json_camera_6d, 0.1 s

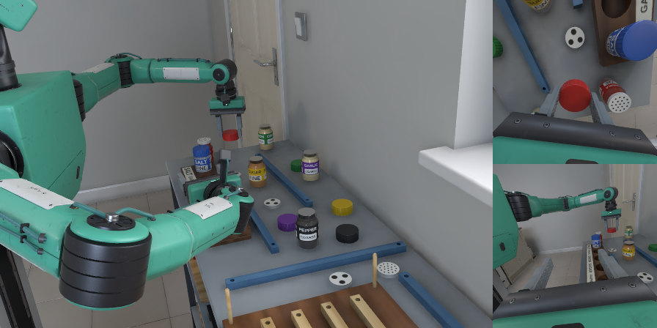R -105 24 1116, -37 -32 87, 92 -21 32, 84. L -53 -103 1627, 9 92 39, -98 2 18, 52. Base. Camera 639, -9 -92 -38
{"right": {"position": [-0.105, 0.024, 1.116], "rotation": [-0.083, -0.924, -0.374, 0.925, -0.211, 0.317], "gripper": 0.084}, "left": {"position": [-0.053, -0.103, 1.627], "rotation": [-0.153, 0.400, -0.904, -0.984, 0.024, 0.177], "gripper": 0.052}, "base": [0.000, 0.000, 0.000]}

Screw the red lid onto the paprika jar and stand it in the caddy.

{"right": {"position": [-0.105, 0.023, 1.116], "rotation": [-0.083, -0.924, -0.374, 0.925, -0.211, 0.317], "gripper": 0.084}, "left": {"position": [-0.097, -0.122, 1.639], "rotation": [0.184, 0.370, -0.911, -0.979, 0.152, -0.136], "gripper": 0.043}, "base": [0.000, 0.000, 0.000]}
